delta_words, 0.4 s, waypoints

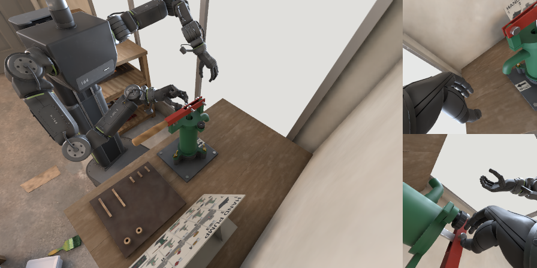R -35 515 580, 75 -4 -66, 65 -17 74, 17, tips 13 25 105, 20 54 105, 5 54 106, -9 35 49, -19 34 45. L 63 529 785, 0 100 0, -87 0 50, 35, tips 12 -16 105, 18 -63 105, 3 -63 105, -10 -63 102, -23 -64 91. Base. Camera 839, 6 77 64, 100 -7 0

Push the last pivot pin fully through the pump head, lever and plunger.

R right 11 up 3 away 6 tipaway 0 open 1t500499500i500500500m500500500r500498505l501498504 L right 0 open 1t500500500i500500500m500500500r500500499l500500500 B500500500
